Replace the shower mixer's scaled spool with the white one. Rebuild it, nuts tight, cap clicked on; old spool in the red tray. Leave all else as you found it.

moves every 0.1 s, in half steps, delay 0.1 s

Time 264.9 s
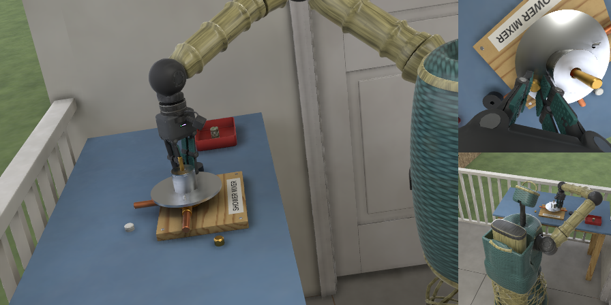C523 R453652598500600499422500437023e542562674

hold
R501496497
R502480499
R500462500
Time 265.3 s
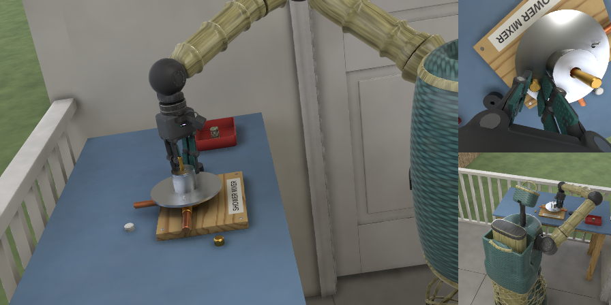C523 R454652598500600499422500438023e542562674

R500446500
R501436496500496500500
R506424485502470499500
R509420470502440499521
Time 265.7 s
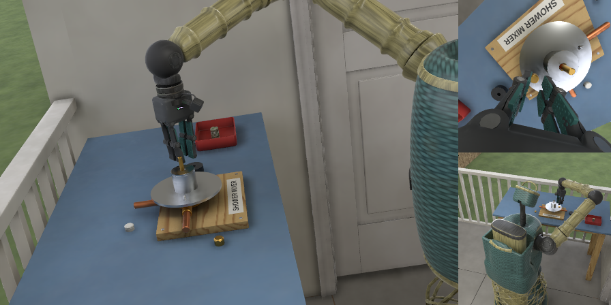C523 R454637596500600499428500431023e545557673

R515438446500420500500
R522464427500408500500
R525490413501402502500
R527508406500404500500e458528476
